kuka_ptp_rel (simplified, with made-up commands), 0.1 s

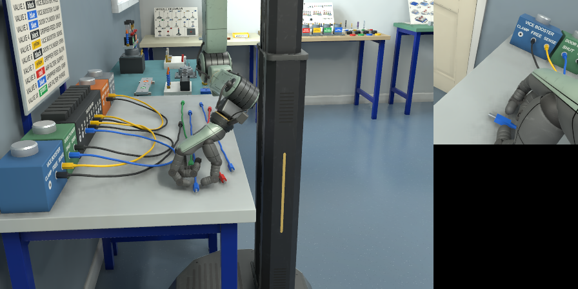R joints -99 -9 105 -39 -87 101, 150 392 855, 0 26 -97, 100 4 1, 11, tips 22 35 129, 24 77 131, 8 53 89, -13 48 80. Torso joints 768. Base. Camera 132 1444 1357, -3 -94 -35, -100 4 -1

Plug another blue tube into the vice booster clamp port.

GRIP(10.5)
